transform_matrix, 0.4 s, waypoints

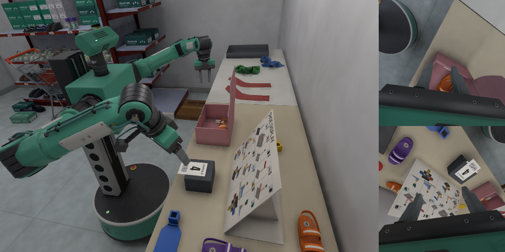R 576 -508 1110, 24 30 -93, -79 61 0, 80. L 540 241 1017, 0 0 -100, 95 31 0, 36. Base. Camera 754 -968 1524, -22 80 -55, 97 21 -9
right matrix: -0.565 -0.791 0.235 0.576 -0.733 0.612 0.297 -0.508 -0.379 -0.004 -0.926 1.110; gripper: 0.080
left matrix: -0.309 0.951 0.000 0.540 0.951 0.309 -0.004 0.241 -0.003 -0.001 -1.000 1.017; gripper: 0.036
base: 0.000 0.000 0.000

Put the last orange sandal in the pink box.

right matrix: -0.565 -0.791 0.236 0.576 -0.733 0.612 0.297 -0.508 -0.379 -0.005 -0.925 1.110
left matrix: -0.309 0.951 0.000 0.540 0.951 0.309 -0.004 0.241 -0.004 -0.001 -1.000 1.018
base: 0.030 -0.118 0.185
